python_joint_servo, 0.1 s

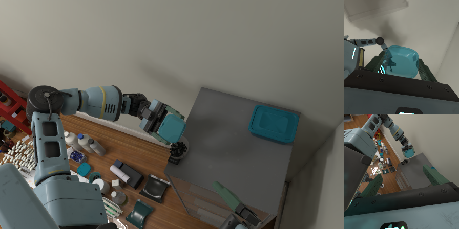R joints 126 -4 -28 88 -82 103 -20, 358 84 1348, -9 74 -67, 87 38 30, 110. L joints 49 98 -59 101 32 77 21, 401 411 1032, 41 -88 25, 78 48 41, 84. Torso joints 407. Camera 362 20 1767, 7 52 -85, 92 -36 -15
right.servo_j([2.191, -0.069, -0.488, 1.531, -1.437, 1.800, -0.348])
right.gripper.move(0.110)
left.servo_j([0.861, 1.712, -1.036, 1.762, 0.550, 1.339, 0.359])
left.gripper.move(0.084)
torso.move(0.407)

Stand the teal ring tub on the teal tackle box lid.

left.servo_j([0.879, 1.723, -1.008, 1.776, 0.549, 1.298, 0.355])
left.gripper.move(0.080)
